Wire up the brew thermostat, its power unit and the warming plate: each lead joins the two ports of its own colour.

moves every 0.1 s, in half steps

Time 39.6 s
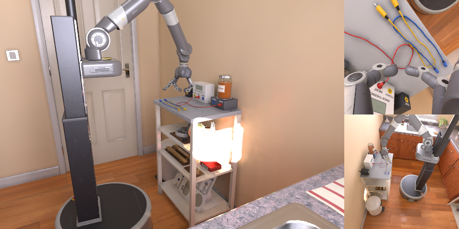C517 R514577650496599512405493531014t500480658i530623659m500517660r470624657e472430599

R416508560494470501500
R416510562494470499500
R414514562492470499500
R414516562492470499500
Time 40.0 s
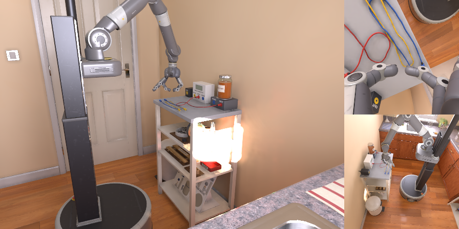C517 R495580663495600505400495508014t500480658i530623659m500517660r470624657e466430612

R414520560494470499500
R421520557494470499500
R435516547494476499500
R451512536496482499500
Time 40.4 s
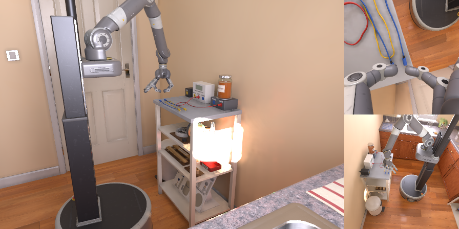C517 R480583674496600500401496490014t500480658i530623659m500517660r470624657e459432624

R474506518
R493502503500498500500
R500500498
hold
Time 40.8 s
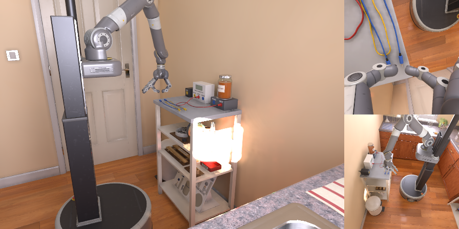C517 R476584676496600499401496486014t500480658i530623659m500517660r470624657e458432627

R502500500500498500500t500498500m500502500
R508506501500486500500
R515512505500474500500m500502500e513516504
R523520508500462500500e520524504
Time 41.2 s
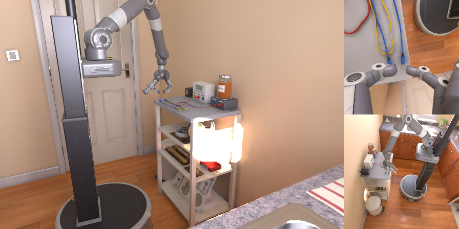C517 R479586677496600499404496472017t500478658i530623659m500519660r470624657e459434627

R528524511500452500500e528532501
R530528512500446500500e533536500
R531532510500448500500e532540502
R523544508500458500500e527544507
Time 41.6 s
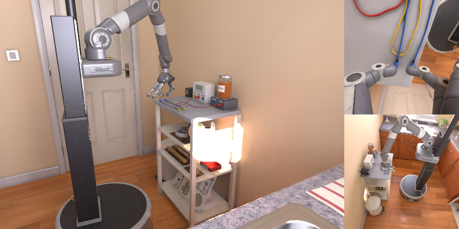C517 R485593679497600497422496437018t500478658i530623659m500519660r470624657e466442627

R515552505500472500500e520546512
R508546503e514536513
R502532500t500506500i500502498m500495500e506522509
R500516498e501510506
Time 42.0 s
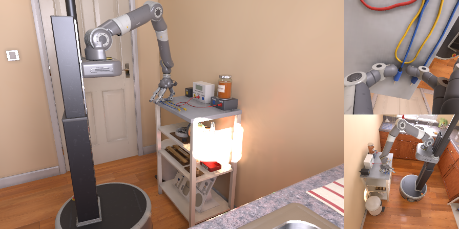C517 R487602680497600497428495431013t500481657i530622659m500517660r470624657e470450630

R500504500m500495500
R498502500500500500500t500503501m500495500
Rt500502501m500495500
Rt500503501m500495500
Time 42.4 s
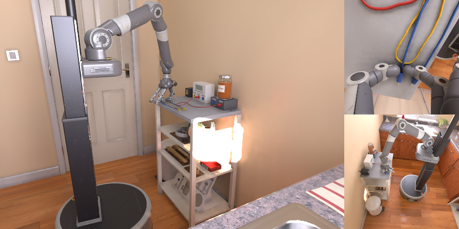C517 R487602680497600497428496431004t500485658i530622660m500512661r470624657e470451630

Rt500499500m500499499
Rt500501498i500501499m500495496r500497503
Rt500506497i500497503m500489494r500493506
Rt500508496i500493506m500487493r500493506
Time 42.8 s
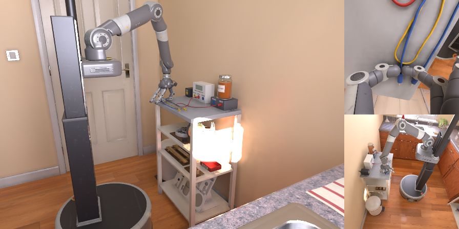C517 R487602680497600497428496431000t500486657i530620662m500509659r470620661e470451630

R500498500t500505499i500491507m500492497r500492506
R500488500t500502500i500494505m500496499r500492506
R500474500i500498502r500493505
R500456498t500503499r500494504
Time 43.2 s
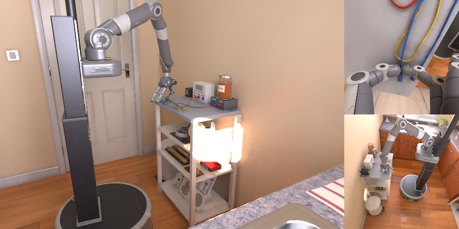C517 R486598680497600497428496431000t500486658i530613667m500508660r470611668e469449629

R500444498
R500442500t500503498i500499500m500495497r500496502
R500452500t500504498i500496502r500494503
R500472500i500494504r500493504
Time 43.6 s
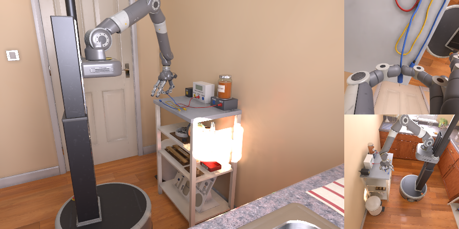C517 R487587679497600497428496431000t500486657i530610668m500508660r470605671e467441625

Ri500492505r500492504
Ri500492505m500494497r500492504
Rr500494503
R502498498500502500500i500496502r500496502
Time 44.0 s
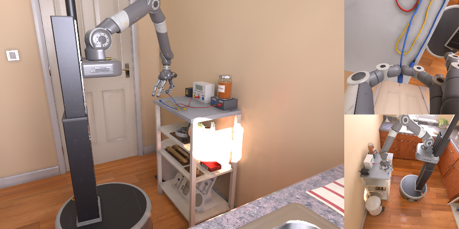C517 R487587680497600497428496431000t500486657i530602673m500508660r470597675e467440625

R512492490502516502500
R524486480502532502500i500497501
R534482472503546505500i500497501
R541480467503554505500t500505498i500497501m500492496
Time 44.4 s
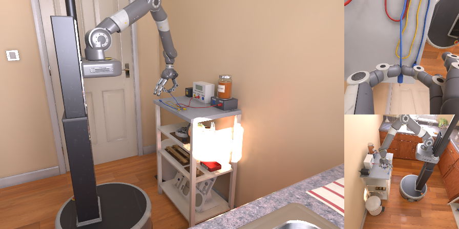C517 R492583675494600500412495453000t500487657i530598675m500508660r470595676e468438620

R545482464503558505500t500505497i500496501m500491495
R545484465505560505500t500506497m500490494
R543486463505560505500t500507496m500489493e508488469
R543490463505558505500t500508495m500487492e505488472
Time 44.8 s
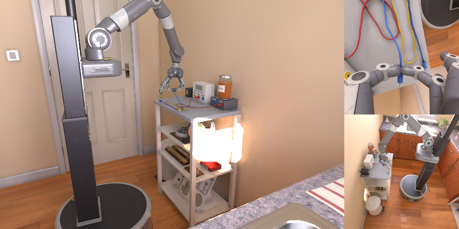C517 R502580667492599506400492497000t500487658i530594676m500508660r470595676e470435613

R543494465506558503500
R543500465506560501500
R543506465506560501500
R543514463506558501500
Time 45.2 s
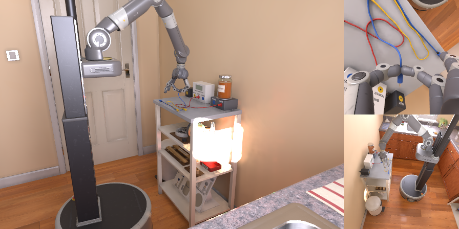C517 R512581660495599514409490541000t500487658i530594676m500508660r470595676e472434607

R549522466506558499500
R556530472507558497500
R564538483504552499500
R570548492502542498500
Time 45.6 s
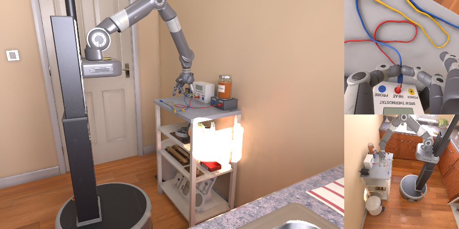C517 R523587655501598518431488571000t500487658i530594676m500508660r470595676e477439606

R570550505502532498500
R563548509502522498500
R553538510500514498500
R539528509500510498500
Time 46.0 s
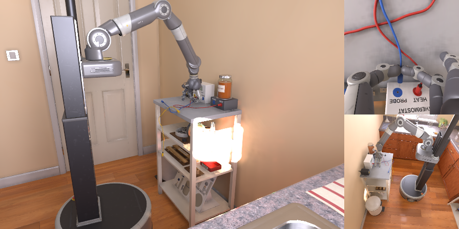C517 R538598657505598518446487584000t500487658i530594676m500508660r470595676e483452609

R519514506
R504504501t500506497m500491495r500499500
Rt500505498i500500501m500492496
Rt500504498m500494497
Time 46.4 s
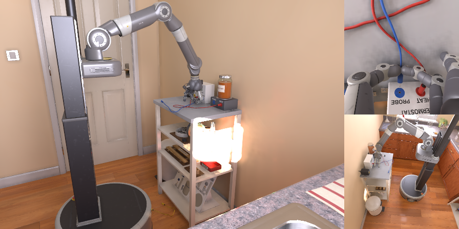C517 R539599657506598518448487584000t500487658i530595676m500508660r470594676e483454610

hold
hold
hold
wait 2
R502500500
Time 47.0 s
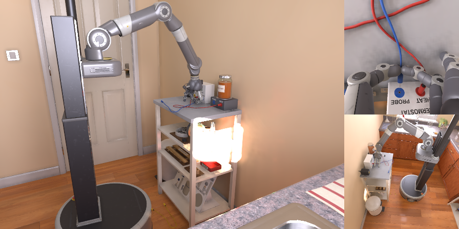C517 R540599657506598518447487584000t500487658i530594677m500508660r470594676e483454610

R508498503
R513498508
R515498509
R513500508
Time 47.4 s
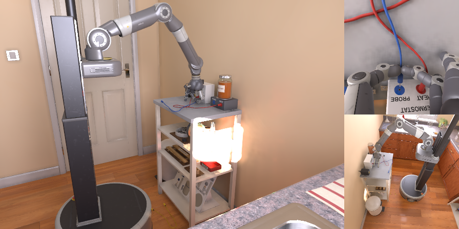C517 R542598659506598518447488584000t500487658i530594677m500508660r470594676e484455611

R511498506
R508498503
R508498503
R506498503
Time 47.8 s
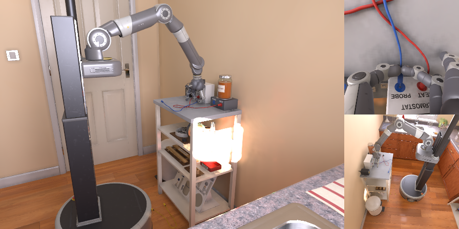C517 R544598660506598518447487584000t500487658i530594677m500508660r470594676e484457611

R504494503501498496500
R502488502503496492500
R499482504505496493500i500500499m500493496
R502482502505498493500t500505497m500492495
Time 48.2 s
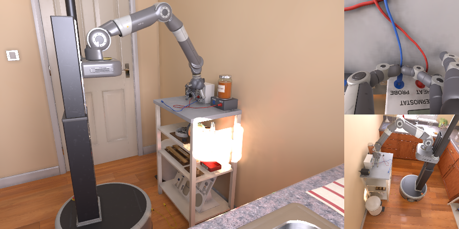C517 R544597660509598520445488583000t500487658i530594677m500508660r470594676e484454610

R503484505503498492500t500507496m500490494
R503482505503496492500t500508495i500501500m500489493
R507486505m500487493
R513492506503498496500t500510493m500486492
